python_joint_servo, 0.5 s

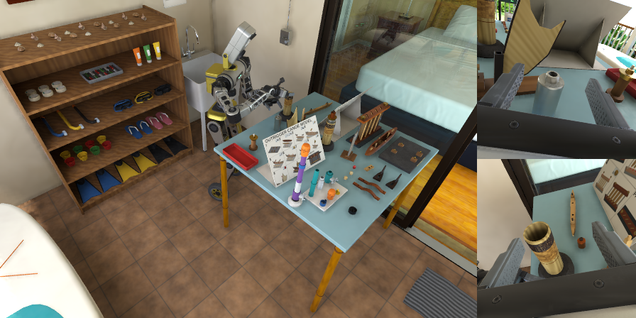R joints 85 51 -74 117 -91 35 3, 470 -21 1186, 41 83 -38, 90 -44 0, 86. L joints 2 13 -32 130 -149 38 -14, 401 -43 1055, 63 -77 -6, -77 -63 0, 78. Torso joints 465. Base. Camera 832 -1802 2211, -28 68 -68, 93 38 0
right.servo_j([1.475, 0.892, -1.287, 2.043, -1.582, 0.605, 0.052])
right.gripper.move(0.086)
left.servo_j([0.030, 0.221, -0.563, 2.263, -2.604, 0.669, -0.240])
left.gripper.move(0.078)
torso.move(0.465)
base.move(0.000, 0.000, 0.000)

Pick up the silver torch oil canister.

left.servo_j([-0.059, 0.124, -0.576, 2.202, -2.703, 0.576, -0.310])
